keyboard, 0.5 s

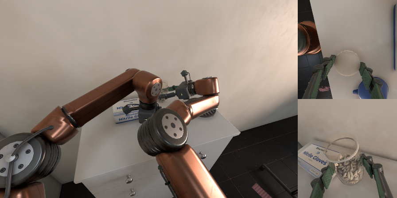R 77 435 603, -71 51 49, 56 -1 83, 75. L -3 485 349, 0 100 0, 12 0 99, 71. Camera 545, 0 62 78, 100 0 0

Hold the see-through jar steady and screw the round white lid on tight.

R> a38 r25 s108 k1 q12 x9 L> a47 r40 s9 x9
